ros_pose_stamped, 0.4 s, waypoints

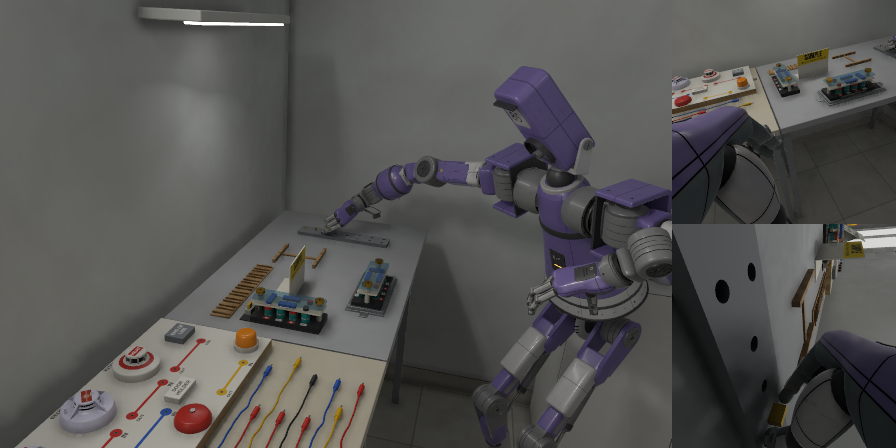R 389 -759 845, 57 -54 -62, 69 73 0, 16, tips 15 25 124, 15 68 125, 6 44 74, -10 40 66. L 361 297 1062, -27 -32 -91, -76 64 0, 96, tips 15 12 123, 21 -106 124, 4 -106 125, -13 -107 122. Base. Camera 1234 985 1582, -42 -84 -35, -90 43 5
right_pose: {position: {x: 0.3887, y: -0.7592, z: 0.8452}, orientation: {x: 0.331, y: 0.836, z: -0.162, w: 0.407}}
right_gripper: {position: 0.0158}
right_thumb: {thumb_x: 0.0149, thumb_y: 0.0248, thumb_z: 0.1244}
right_index: {index_x: 0.0152, index_y: 0.0676, index_z: 0.1252}
right_middle: {middle_x: 0.0063, middle_y: 0.0436, middle_z: 0.0742}
right_ring: {ring_x: -0.0099, ring_y: 0.0402, ring_z: 0.0660}
left_pose: {position: {x: 0.3608, y: 0.2972, z: 1.0624}, orientation: {x: 0.411, y: -0.886, z: 0.092, w: 0.196}}
left_gripper: {position: 0.0960}
left_thumb: {thumb_x: 0.0150, thumb_y: 0.0120, thumb_z: 0.1231}
left_index: {index_x: 0.0211, index_y: -0.1057, index_z: 0.1242}
left_middle: {middle_x: 0.0040, middle_y: -0.1062, middle_z: 0.1253}
left_ring: {ring_x: -0.0125, ring_y: -0.1069, ring_z: 0.1215}
base: {forward: 0.0000, left: 0.0000, turn_left: 0.000}

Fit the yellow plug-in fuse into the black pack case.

right_pose: {position: {x: 0.3886, y: -0.7592, z: 0.8450}, orientation: {x: 0.331, y: 0.836, z: -0.162, w: 0.407}}
right_gripper: {position: 0.0074}
right_thumb: {thumb_x: 0.0149, thumb_y: 0.0308, thumb_z: 0.1244}
right_index: {index_x: 0.0152, index_y: 0.0636, index_z: 0.1252}
right_middle: {middle_x: 0.0062, middle_y: 0.0435, middle_z: 0.0741}
right_ring: {ring_x: -0.0100, ring_y: 0.0402, ring_z: 0.0661}
left_pose: {position: {x: 0.3609, y: 0.2973, z: 1.0620}, orientation: {x: 0.411, y: -0.886, z: 0.092, w: 0.196}}
base: {forward: 0.0001, left: 0.0000, turn_left: 0.000}
